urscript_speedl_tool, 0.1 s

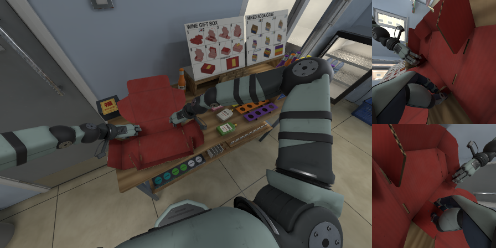R -31 506 412, 3 87 49, -97 14 -20, 0, tips 12 50 96, 24 58 106, 3 63 105, -10 63 102. L -263 513 340, -13 87 47, -96 1 -29, 9, tips 23 -30 105, 17 -41 101, 4 -63 105, -10 -63 102. Base. Camera 1367, 0 78 62, 100 0 0

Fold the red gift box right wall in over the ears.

speedl(in_tool([0.018, 0.001, 0.000, -0.03, -0.21, 0.03]), a=5) # right
rq_move(255) # right
set_thumb([0.000, 0.000, 0.000]) # right
set_index([0.000, 0.000, 0.000]) # right
set_middle([0.000, 0.000, 0.000]) # right
set_ring([0.000, 0.000, 0.000]) # right
speedl(in_tool([0.019, -0.004, 0.007, 0.01, -0.12, 0.00]), a=5) # left
rq_move(255) # left
set_thumb([-0.008, -0.050, -0.015]) # left
set_index([0.000, 0.000, 0.000]) # left
set_middle([0.000, 0.000, 0.000]) # left
set_ring([0.000, 0.000, 0.000]) # left
set_base([0.000, 0.000, 0.00])
